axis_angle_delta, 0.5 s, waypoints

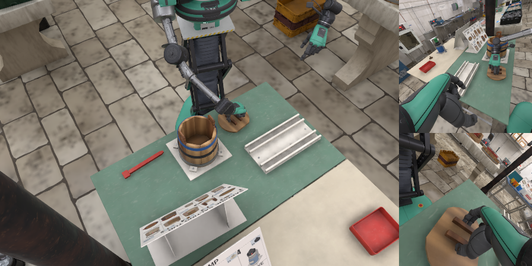R 473 24 33, 0 0 -100, -47 88 0, 48, tips 15 13 124, 24 76 126, 6 76 125, -10 40 66, -21 39 59. L 375 374 298, -15 -34 -93, -91 42 0, 46, tips 15 -5 124, 15 -88 126, 6 -44 74, -10 -41 65, -21 -39 60. Base. Camera 1325 -324 1287, -53 10 -84, 23 97 -3

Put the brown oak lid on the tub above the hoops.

right position: 0.0 -0.1 -0.1; rotation: -0.94 -0.10 -0.31 0.2; gripper: 3.0; thumb: 0.1 2.5 -0.5; index: -0.1 -1.2 -0.2; middle: 0.0 -1.1 -0.3; ring: 0.0 0.0 -0.6; little: 0.1 0.1 -0.5
left position: 0.0 0.0 0.0; gripper: 4.6; thumb: 0.0 0.0 0.0; index: 0.0 0.0 0.0; middle: 0.0 0.0 0.0; ring: 0.0 0.0 0.0; little: 0.0 0.0 0.0
base: 0.0 0.0 0.0
